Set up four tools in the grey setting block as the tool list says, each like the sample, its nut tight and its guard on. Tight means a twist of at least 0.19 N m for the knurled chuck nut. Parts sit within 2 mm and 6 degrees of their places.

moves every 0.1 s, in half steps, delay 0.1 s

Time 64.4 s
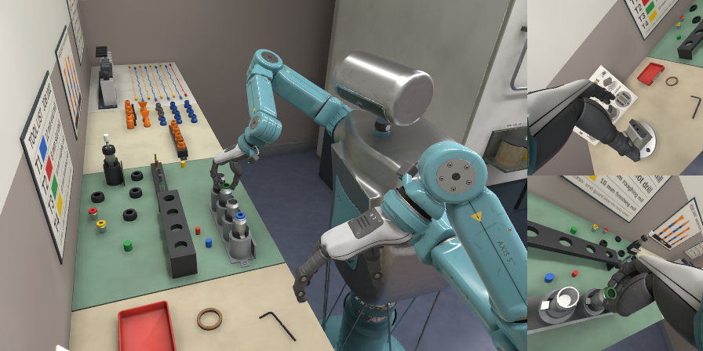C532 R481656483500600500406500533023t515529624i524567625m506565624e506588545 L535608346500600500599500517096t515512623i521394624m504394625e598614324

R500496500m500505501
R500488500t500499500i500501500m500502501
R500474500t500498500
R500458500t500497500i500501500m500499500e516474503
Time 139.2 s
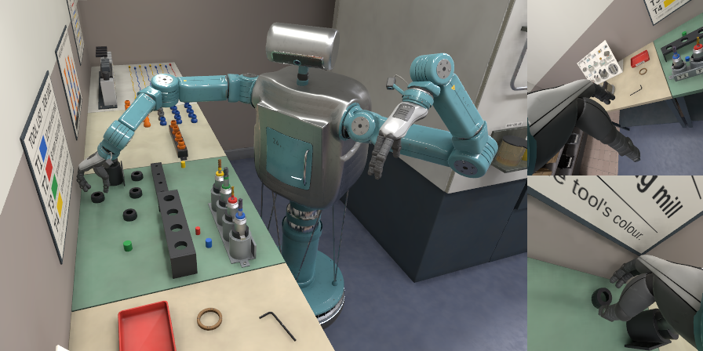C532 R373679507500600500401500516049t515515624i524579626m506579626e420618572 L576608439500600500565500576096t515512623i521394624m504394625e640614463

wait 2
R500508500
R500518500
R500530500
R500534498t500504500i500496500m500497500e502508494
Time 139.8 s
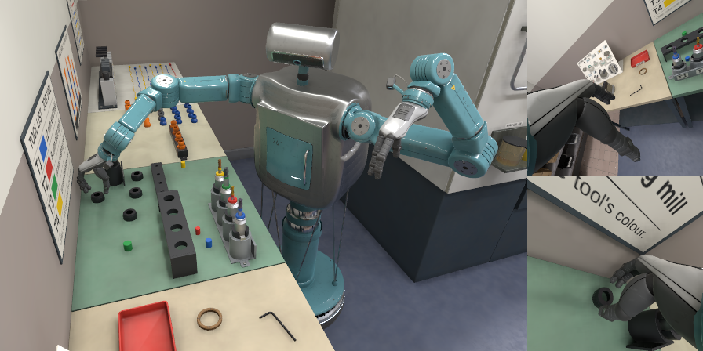C532 R373682507500600500401500516049t515515624i524579626m506579626e420620571 L576608439500600500565500576096t515512623i521394624m504394625e640614463

R500526500t500506500i500494500m500494500
R500514500i500494500
R500506500i500498499m500498499
Rt501508499i500496499m500497499
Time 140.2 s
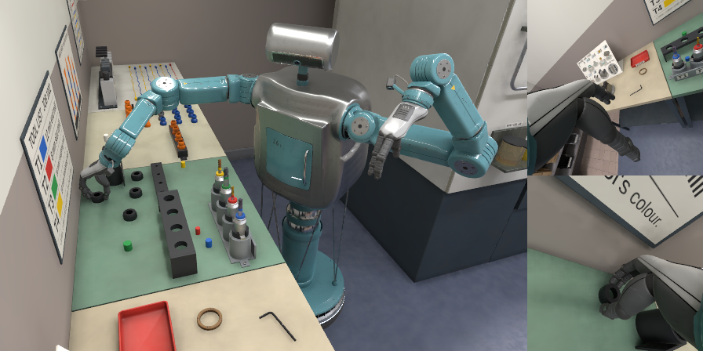C532 R373686506500600500401500516039t515520624i524573626m506574626e420621570 L576608439500600500565500576096t515512623i521394624m504394625e639614463

Rt501508499i500496499m500497499
Rt501510498i499494499m500495499
Rt501516497i499492499m500492498
Rt501517496i499491499
Rt501519495i499489498m500490497
hold
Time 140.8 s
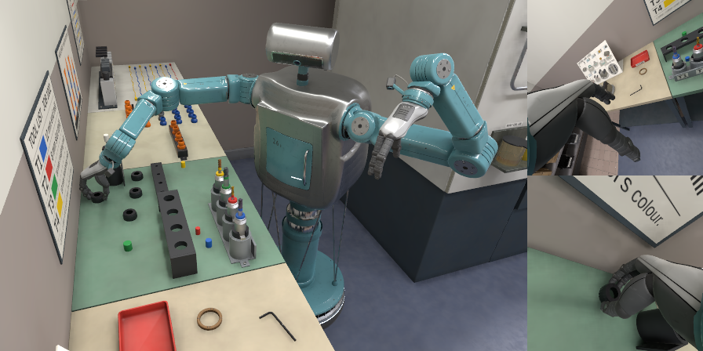C532 R373686506500600500401500516034t515523624i524572625m506573625e420621570 L576608439500600500565500576096t515512623i521394624m504394625e639614463

hold
R504490500m500490497
R508478498500496500500
R526464495500488500500
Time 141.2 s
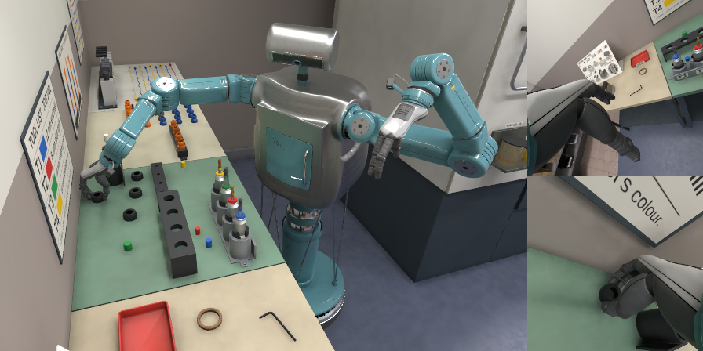C532 R374684506500600500401500515034t515523624i524571625m506572625e420620571 L576608439500600500565500576096t515512623i521394624m504394625e639614463

R546452490500480500500
R567446487500472500500
R579442483500466498500
R585444481500462498500e499464526
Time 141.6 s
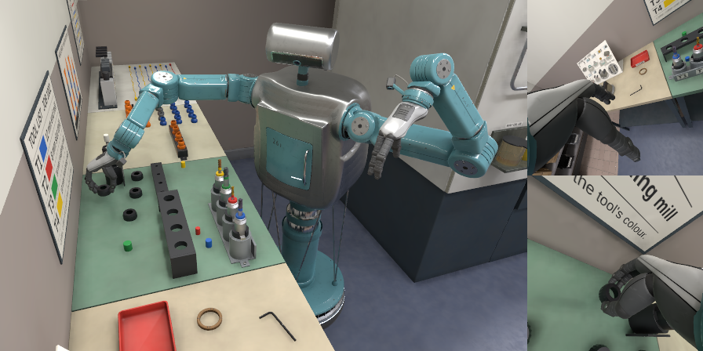C532 R384675504499600500400499500034t515523624i524571625m506572625e419614577 L576608439500600500565500576096t515512623i521394624m504394625e639614463

R587446482500462498500
R589450482500462498500
R587454482500462498500
R585452481500462500500
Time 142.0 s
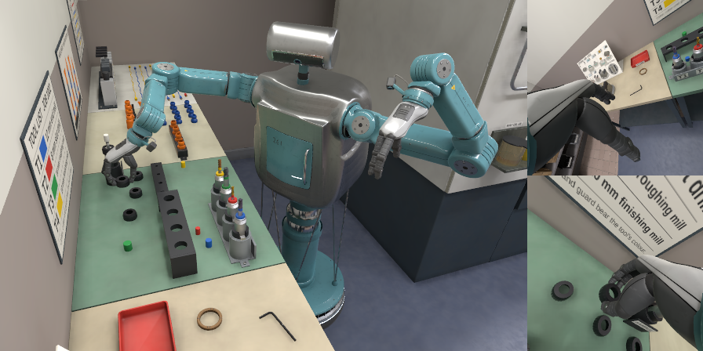C532 R403664500500600500404500472034t515523624i524571625m506572625e419608581 L576608439500600500565500576096t515512623i521394624m504394625e639614463

R587454482500464500500
R589454482500462498500e506472494
R587456482500462498500
R587456482502462500500
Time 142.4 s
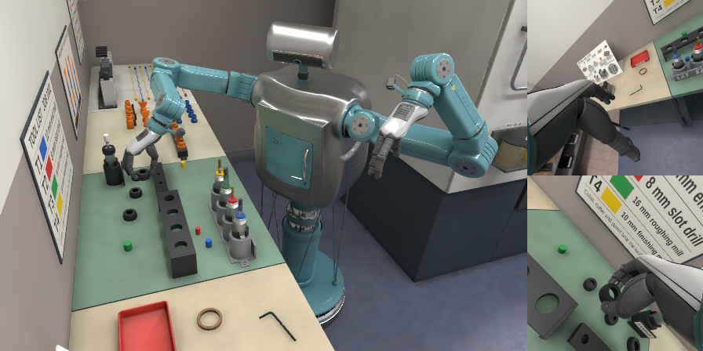C532 R421655496500600500415500447034t515523624i524571625m506572625e420603580 L576608439500600500565500576096t515512623i521394624m504394625e640614463

R587458482500462500500
R587458482500462498500
R585460483500464498500e513472481
R587460482500462500500
